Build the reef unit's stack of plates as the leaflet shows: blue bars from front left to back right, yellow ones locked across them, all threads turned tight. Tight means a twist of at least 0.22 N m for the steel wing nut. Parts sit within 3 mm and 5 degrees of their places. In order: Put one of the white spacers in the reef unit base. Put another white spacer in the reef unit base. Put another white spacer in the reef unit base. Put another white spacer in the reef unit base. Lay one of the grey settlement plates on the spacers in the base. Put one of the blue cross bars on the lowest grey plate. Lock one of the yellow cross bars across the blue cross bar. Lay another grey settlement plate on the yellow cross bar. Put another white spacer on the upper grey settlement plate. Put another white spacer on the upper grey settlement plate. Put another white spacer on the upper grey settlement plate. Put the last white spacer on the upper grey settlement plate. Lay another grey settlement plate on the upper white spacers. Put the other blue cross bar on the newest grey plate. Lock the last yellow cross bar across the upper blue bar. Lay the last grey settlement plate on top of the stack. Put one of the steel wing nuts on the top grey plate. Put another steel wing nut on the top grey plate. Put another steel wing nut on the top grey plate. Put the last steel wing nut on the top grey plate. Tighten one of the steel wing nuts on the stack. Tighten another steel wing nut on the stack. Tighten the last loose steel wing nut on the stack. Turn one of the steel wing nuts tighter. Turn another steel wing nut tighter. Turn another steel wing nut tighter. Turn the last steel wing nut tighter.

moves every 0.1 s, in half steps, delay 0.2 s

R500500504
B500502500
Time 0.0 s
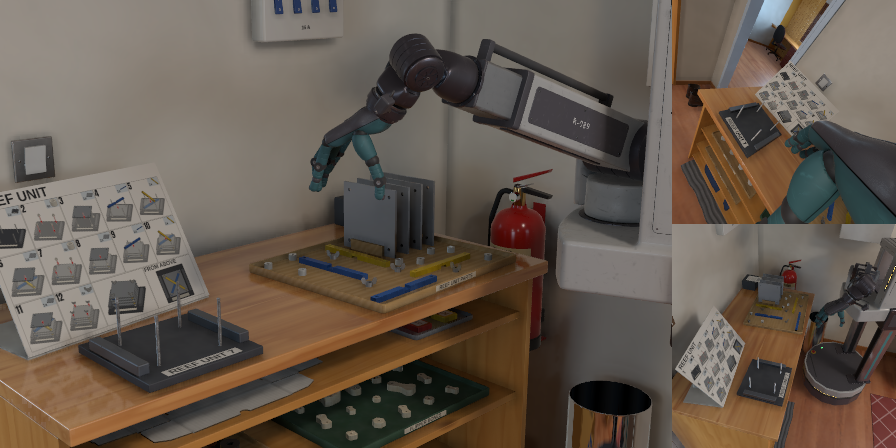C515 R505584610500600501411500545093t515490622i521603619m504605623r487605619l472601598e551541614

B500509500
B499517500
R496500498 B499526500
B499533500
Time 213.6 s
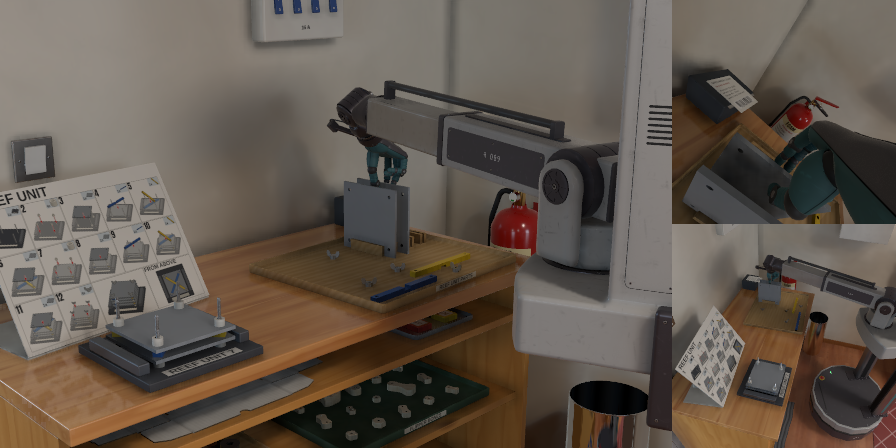C515 R530622782500600500569500572022t515529622i524566623m506566622r491531578l482532570e525573738

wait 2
Rt500504499i500498500m500497500
Rt500506499i500496500m500496500
Rt500505500m500496500
Rt500504500i500496499m500496500
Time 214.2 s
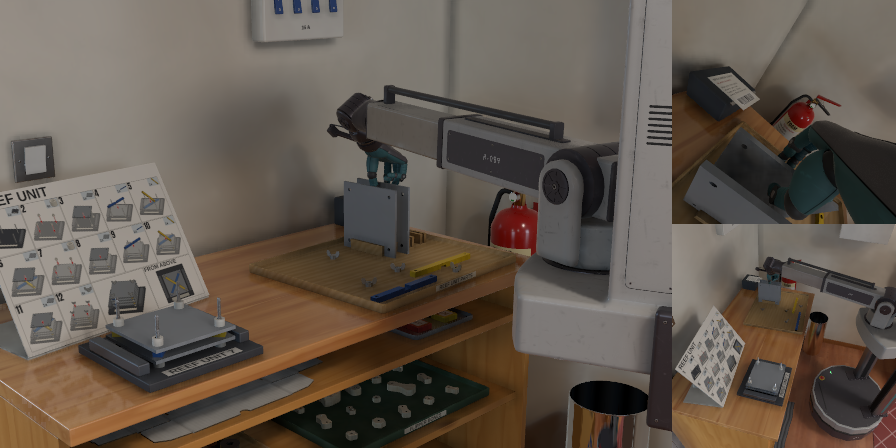C515 R530625782500600500569500572021t515530622i524566623m506566623r491531578l482532570e525574738

Rt499503500i500496499m500496500
Rt499503500m500496500
Rt500503500i500499500m500496500
Rt500504500m500496500
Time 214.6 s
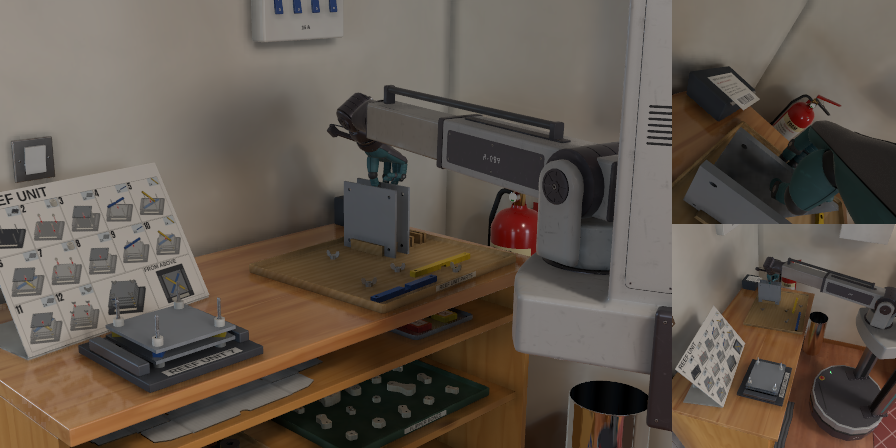C515 R530625782500600500569500572010t515536622i524561622m506560623r491531578l482532570e525574738

Rt500504500m500496500
Rt500499500m500501500
Rm500501500
hold
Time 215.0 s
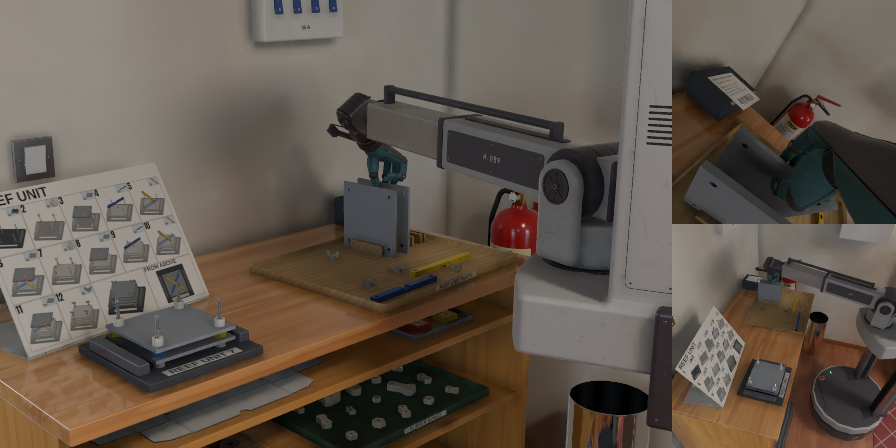C515 R530625782500600500569500572005t515538622i524560622m506557623r491531578l482532570e525574738

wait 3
Rt501509497m500495498r500500499
Rt504526487i498491497m499486493r500499496l501499498
Rt500499500i500502500m500499500r500500499l500500501
Rt500501500i500504501m499498499
Rt502518492i499495499m499489495r500500498l501500500
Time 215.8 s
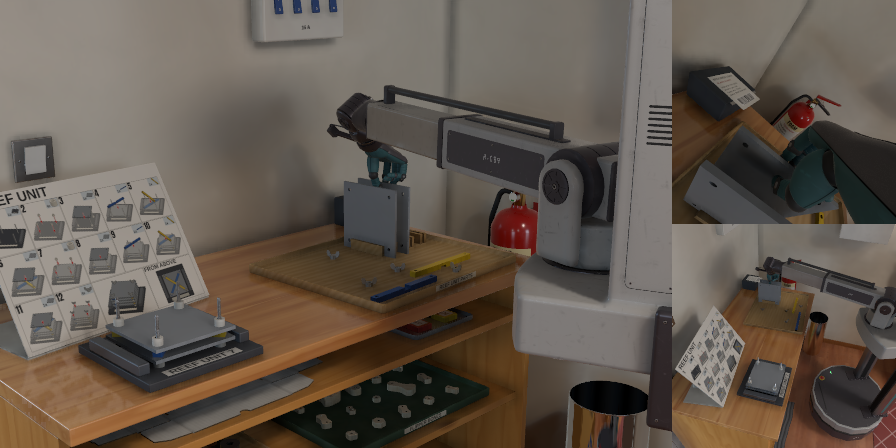C515 R530625782500600500569500572004t515539621i524559622m507557623r491531578l482532570e525574738

Rt506535479i498484495m498481489r500499496l501499497
Rt507540471i497479492m498476485l502499496
Ri497482493r500499496l502499496
Rm497475484r500499496l502500496
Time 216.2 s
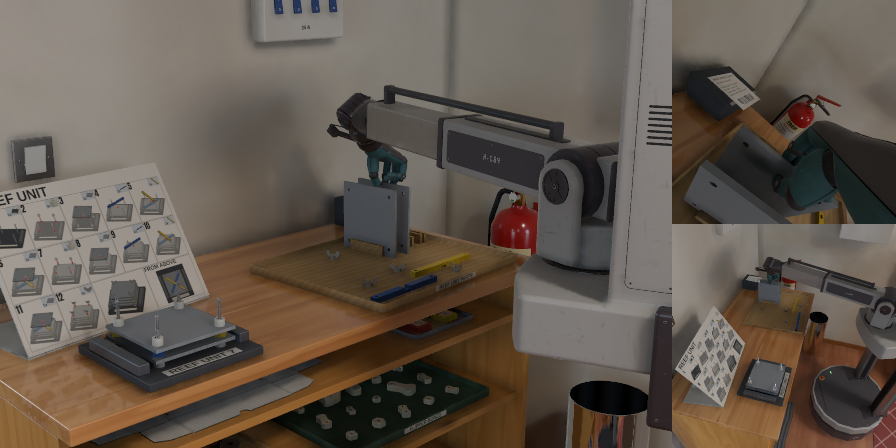C515 R530625782500600500569500572000t515542621i523558622m507557623r491531576l482531568e525574738

Rt507538472i496482492r500499496l501499496
Ri497481492r500499496l501499496
Rr500499496l500500497
Rl501500503
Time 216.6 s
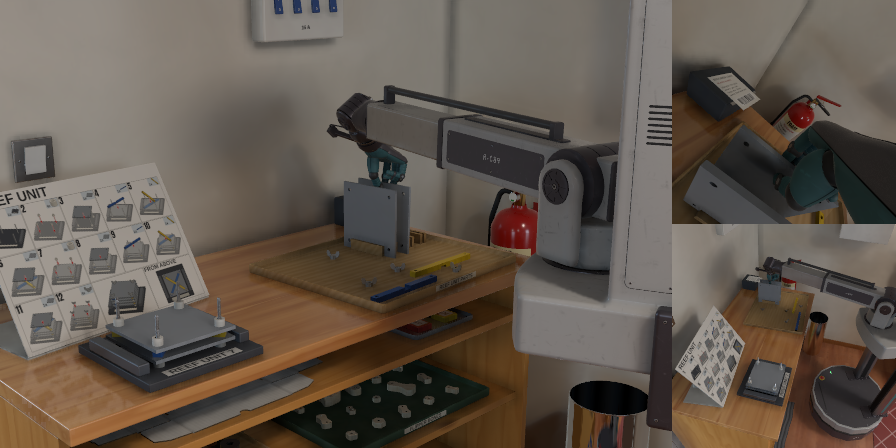C515 R530625782501600500569500572000t515543620i524557622m506557623r491529572l484530563e525575738

hold
Ri491482492
Rm497476485
hold
Ri491481492
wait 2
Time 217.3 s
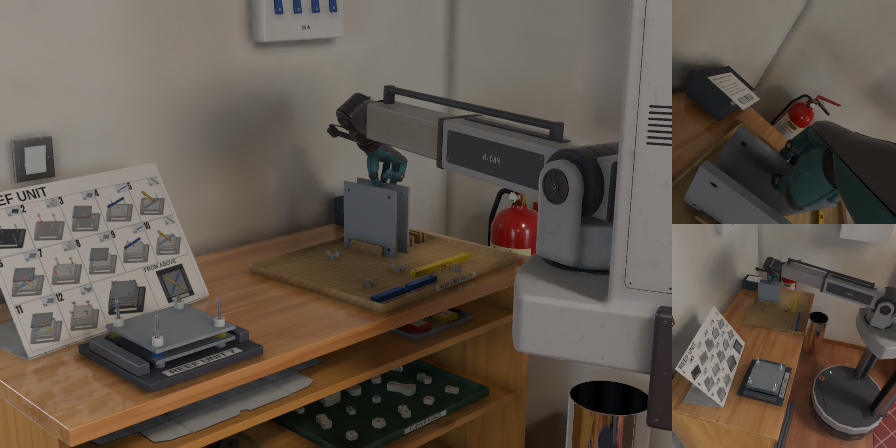C515 R530625782501600500570500572000t517542621i529556621m507556623r492529571l484529562e525574738

hold
hold
R500470500
R500436500
R498402498
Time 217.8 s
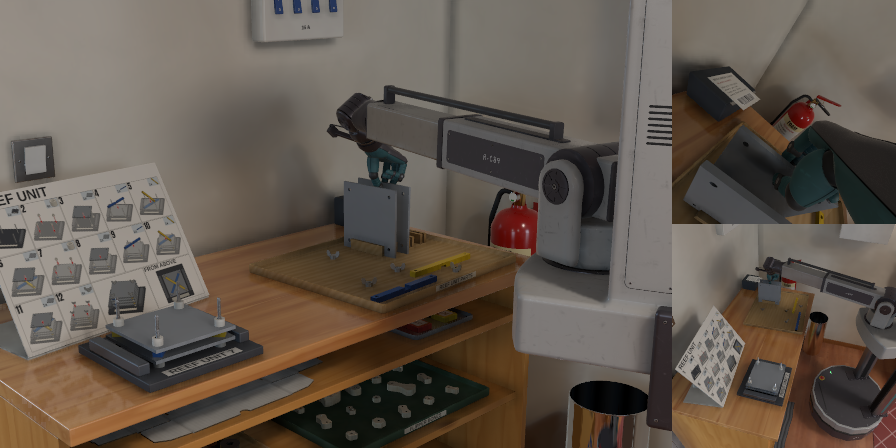C515 R530625782500600500569500572000t516542621i524557622m507557623r492529571l484529562e525574738

R498382498
R498374500
R502372504
R513380515
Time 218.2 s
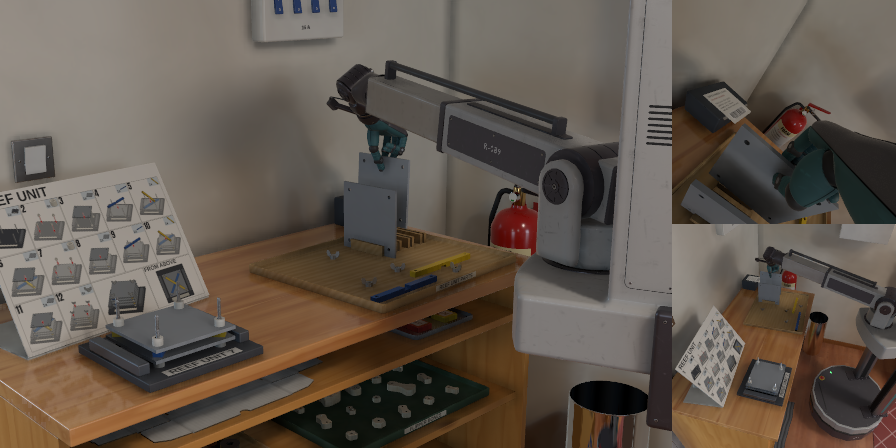C515 R530606782500600500569500572000t516543620i524557622m507556623r492529571l484529562e525558738

R520394524498498498500
R510436521496488494500
R491472507495474488500
R455488479491460481500
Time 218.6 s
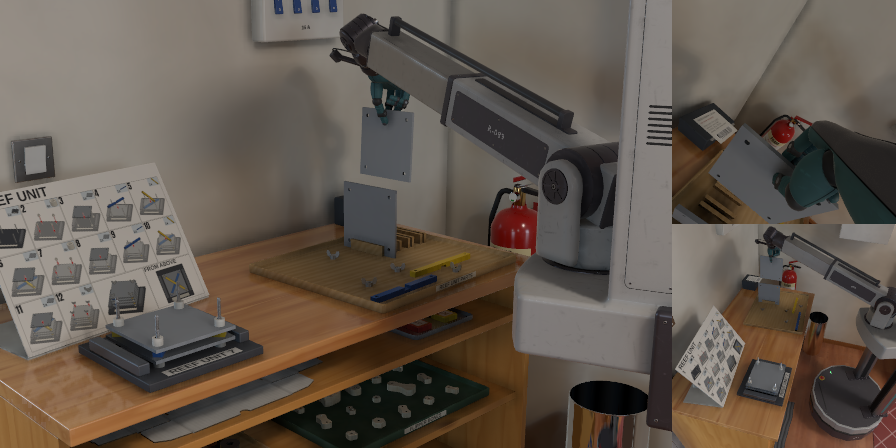C515 R532580785501600499569500572000t516543620i524557622m507556623r492529571l484529562e527535741

R425490450490452477500
R411490435490448475500
R409488431488448475500
R411490427488448475500
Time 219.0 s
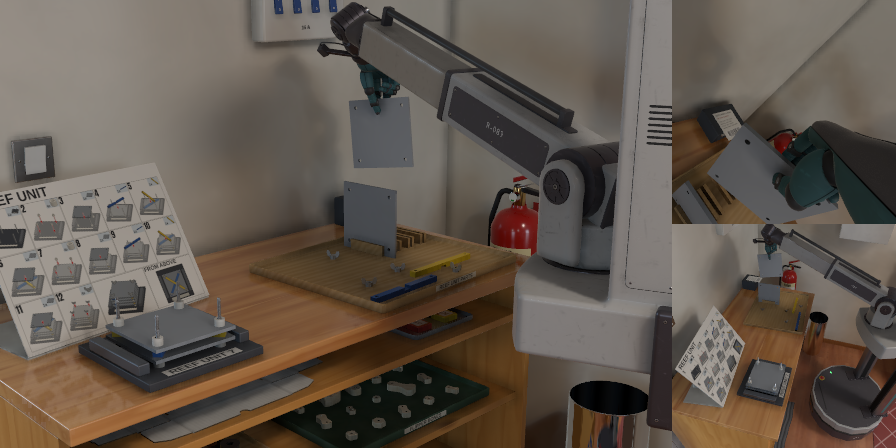C515 R524575781515599495546498589000t516543620i524557622m507556623r492529571l484530562e520532736

R413492425490446475500
R419492424490448473500
R422492422490448471500
R428494422492448473500
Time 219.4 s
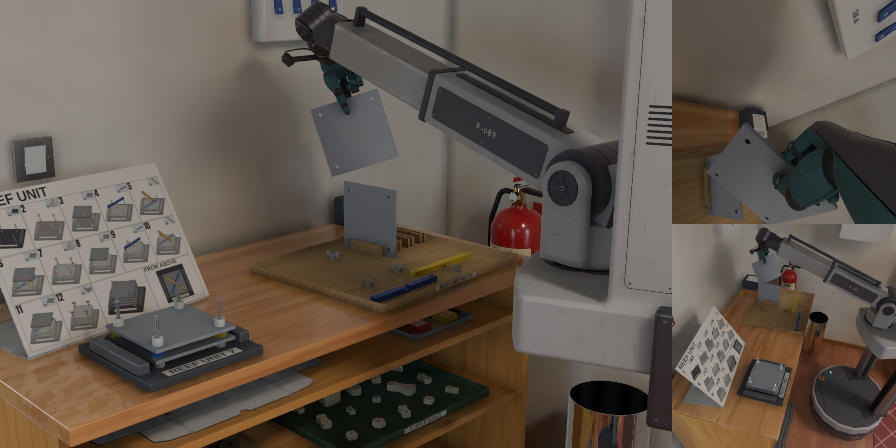C515 R506573765536593497507500600000t516543620i524557622m507556623r492529571l484530562e505531720

R430496421492448471500
R434500419494448471500
R436502419494450471500
R440504417496450470500
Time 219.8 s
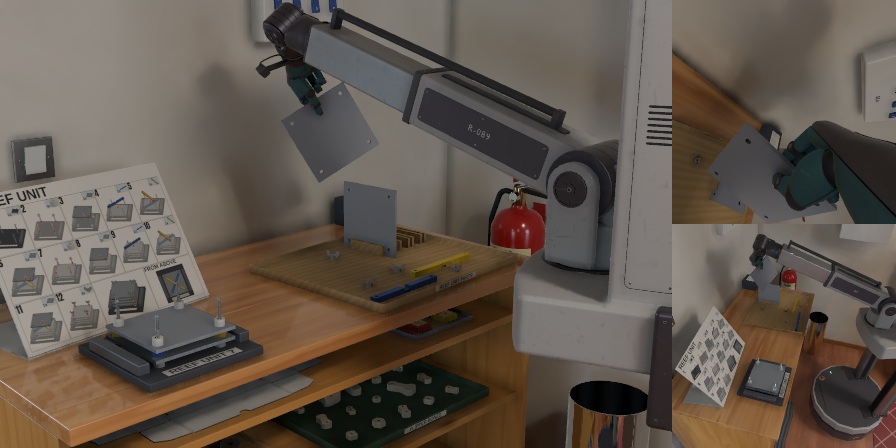C515 R490572748555583510469509595000t516543620i524557622m507556623r492529571l484530562e492532702

R444506418496450470500
R446508416498450468500
R448510416498448468500
R450514416500450468500
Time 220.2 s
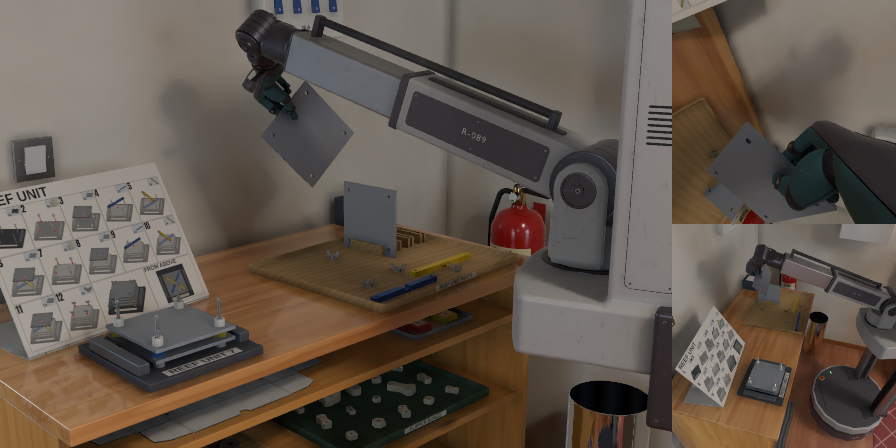C515 R478572733564572529442521578000t516543620i524557622m507557623r492529571l484530562e483535682

R454518414500450468500
R456522413502450468500
R458524413504450468500
R460526413507452466500
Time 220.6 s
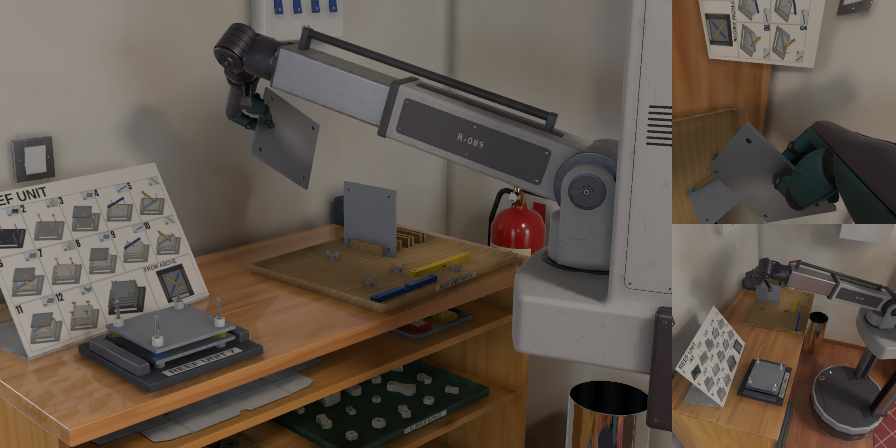C515 R465574712562553557422540548000t516543620i524557622m507557623r492529571l484530562e478540662

R464530413507452466500
R467534411506450468500
R469534411508450469500
R471538410511452467500
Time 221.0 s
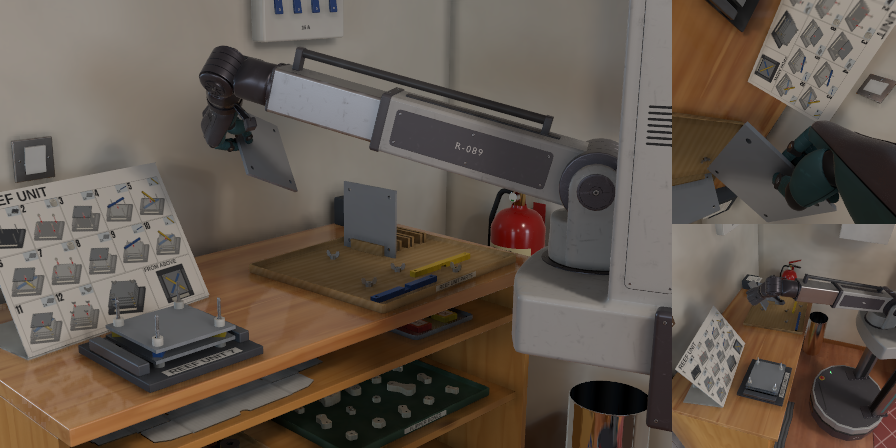C515 R456580693547536581422559520000t516543620i524557622m507557623r492529571l484530562e476548642

R473542410513452467500
R477546408514450469500
R479546408514452469500
R481548406516452469500
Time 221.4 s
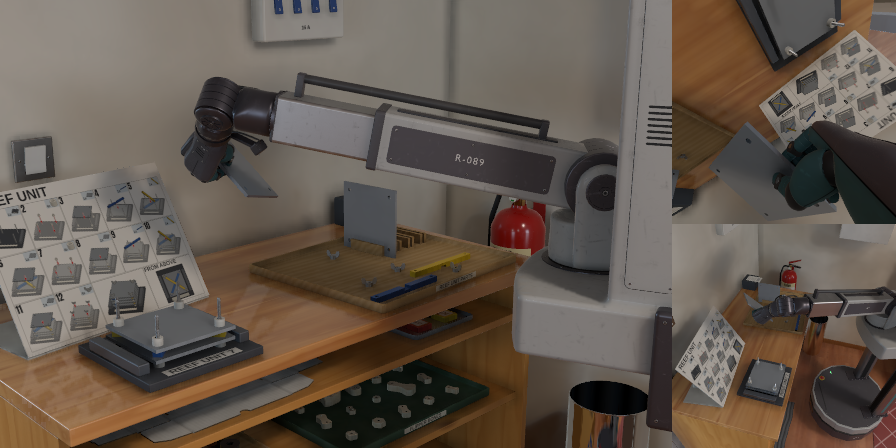C515 R448588673520519596436577498000t516543620i524558622m507557623r492529571l484530562e478558623

R481550406516452469500
R485554405518452469500
R489554405520452471500
R493556405520452471500
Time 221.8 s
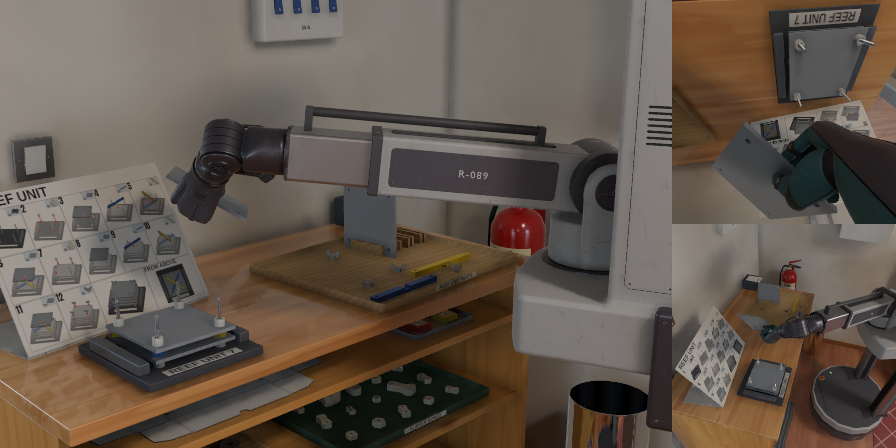C515 R442598651486506599459591489000t516543620i524558622m507556623r492529571l484530562e482569604

R495558405520454473500
R497558410522456476500
R496560417520458475500
R496556442513470483500
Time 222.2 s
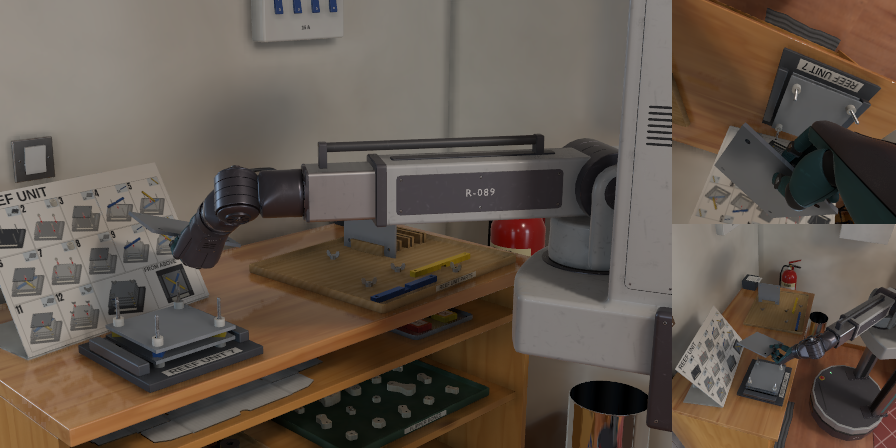C515 R440609632456498590481598492000t516542620i524558622m507556623r492529571l484530562e490582588

R496546468507482490500
R499528488502492494500
hold
R500500502500500500500
